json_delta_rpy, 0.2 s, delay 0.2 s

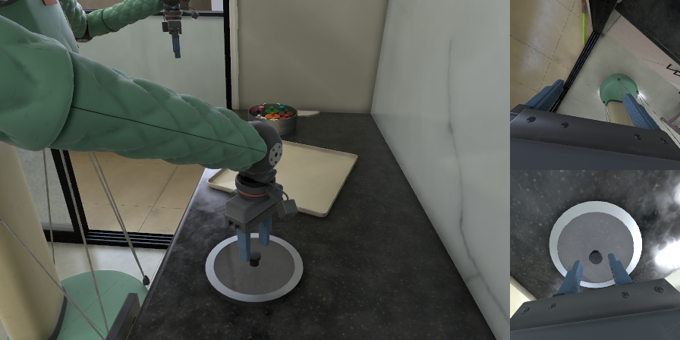R 527 -538 55, 0 0 -100, -80 -60 0, 47. L 456 450 243, 0 0 -100, 0 -100 0, 110. Base. Camera 393 -1066 515, 22 85 -47, 97 -24 0

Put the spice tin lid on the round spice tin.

{"right": {"position": {"x": -0.4, "y": 0.0, "z": -14.0}}}
